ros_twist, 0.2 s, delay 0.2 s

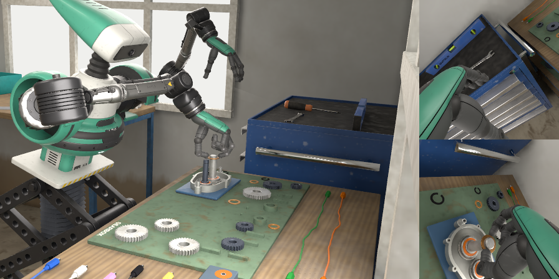R 515 -44 83, 6 -10 -99, 83 55 -1, 15, tips 18 26 107, 18 66 108, 6 45 65, -10 42 57, -22 41 53. L 379 329 266, 0 0 -100, -100 0 0, 96, tips 15 12 123, 21 -106 124, 4 -106 125, -13 -107 122, -28 -104 102. Base. Camera 962 -1169 422, -37 90 -23, 92 39 5

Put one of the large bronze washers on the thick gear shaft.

right_twist: {linear: {x: -0.003, y: 0.003, z: -0.020}, angular: {x: 0.42, y: 0.29, z: 0.00}}
right_gripper: {position: 0.000}
right_thumb: {thumb_x: 0.000, thumb_y: 0.000, thumb_z: 0.000}
right_index: {index_x: 0.000, index_y: 0.000, index_z: 0.000}
right_middle: {middle_x: 0.000, middle_y: 0.000, middle_z: 0.000}
right_ring: {ring_x: 0.000, ring_y: 0.000, ring_z: 0.000}
right_little: {little_x: 0.000, little_y: 0.000, little_z: 0.000}
left_twist: {linear: {x: 0.000, y: 0.000, z: 0.000}, angular: {x: 0.00, y: 0.00, z: 0.00}}
left_gripper: {position: 0.096}
left_thumb: {thumb_x: 0.000, thumb_y: 0.000, thumb_z: 0.000}
left_index: {index_x: 0.000, index_y: 0.000, index_z: 0.000}
left_middle: {middle_x: 0.000, middle_y: 0.000, middle_z: 0.000}
left_ring: {ring_x: 0.000, ring_y: 0.000, ring_z: 0.000}
left_little: {little_x: 0.000, little_y: 0.000, little_z: 0.000}
cmd_vel: {linear: {x: 0.000, y: 0.000}, angular: {z: 0.00}}
